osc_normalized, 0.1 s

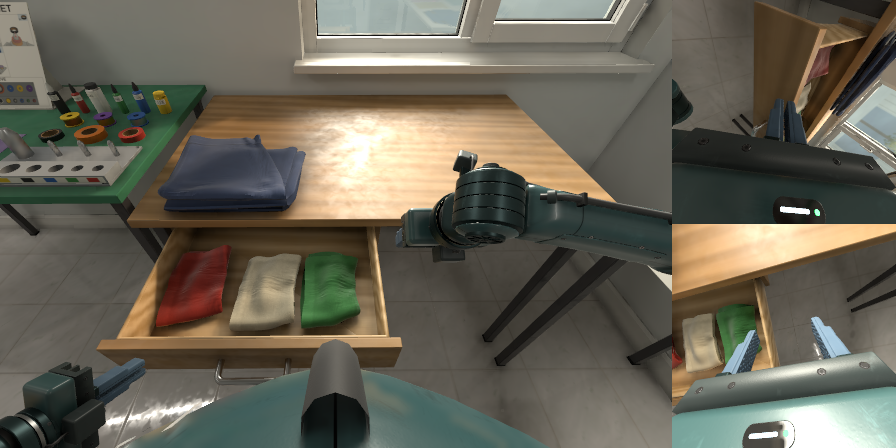R 433 -151 857, 52 0 -85, 0 -100 0, 73. L 265 318 740, 75 -25 -60, 62 -1 78, 4. Base. Head 0 46. Camera 110 0 1228, 70 0 -72, 0 -100 0

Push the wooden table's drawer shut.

[-0.006, -0.118, 0.010, 0.000, 0.000, 0.000, -0.33, 0.000, -0.026, -0.046, 0.000, 0.000, 0.000, 0.87, 0.000, 0.000, 0.000, 0.000, 0.000]
